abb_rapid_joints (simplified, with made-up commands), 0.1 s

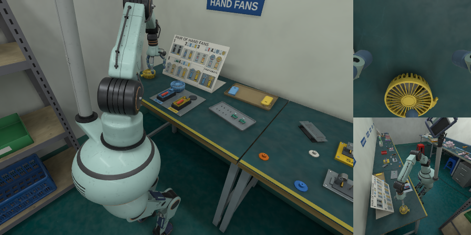R joints -41 40 73 -7 60 -109, 441 395 93, 0 -1 -100, -90 44 -1, 102, tips 0 -59 147, 51 30 147, -51 29 147. Torso joints 258. Base. Camera -263 -483 572, 56 54 -63, 70 -72 0
MoveAbsJ [-41.3,40.2,73.5,-7.2,60.2,-109.4], v10, fine, tool0;
g_MoveTo 102.3;
Set_thumb [0.0,-59.4,146.7];
Set_index [51.2,29.6,146.9];
Set_middle [-51.1,29.2,147.0];
Set_torso [258.3];
Set_base [0.0,0.0,0.0];

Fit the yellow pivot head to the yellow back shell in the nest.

MoveAbsJ [-44.6,46.4,62.7,-7.2,64.6,-100.7], v500, fine, tool0;
g_MoveTo 102.8;
Set_thumb [0.0,-59.6,146.7];
Set_index [51.6,29.7,146.9];
Set_middle [-50.9,29.5,146.9];
Set_base [0.0,0.1,0.0];
